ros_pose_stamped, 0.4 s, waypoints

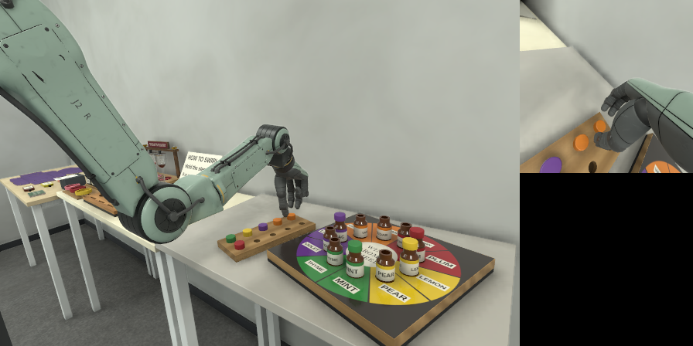R 552 401 58, 0 0 -100, 67 75 0, 48, tips 19 22 148, 31 90 150, 8 90 150, -13 48 80. Base. Camera 307 -401 384, 19 95 -24, 97 -22 -8
pose: {position: {x: 0.5524, y: 0.4013, z: 0.0583}, orientation: {x: -0.356, y: -0.934, z: 0.001, w: 0.002}}
gripper: {position: 0.0481}
thumb: {thumb_x: 0.0191, thumb_y: 0.0225, thumb_z: 0.1485}
index: {index_x: 0.0312, index_y: 0.0897, index_z: 0.1499}
middle: {middle_x: 0.0085, middle_y: 0.0897, middle_z: 0.1496}
ring: {ring_x: -0.0135, ring_y: 0.0480, ring_z: 0.0798}
base: {forward: 0.0000, left: 0.0000, turn_left: 0.000}

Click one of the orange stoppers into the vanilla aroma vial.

pose: {position: {x: 0.5521, y: 0.3995, z: 0.0384}, orientation: {x: -0.357, y: -0.934, z: 0.002, w: 0.002}}
gripper: {position: 0.0346}
thumb: {thumb_x: 0.0192, thumb_y: 0.0289, thumb_z: 0.1485}
index: {index_x: 0.0312, index_y: 0.0815, index_z: 0.1499}
middle: {middle_x: 0.0084, middle_y: 0.0818, middle_z: 0.1496}
ring: {ring_x: -0.0135, ring_y: 0.0479, ring_z: 0.0792}
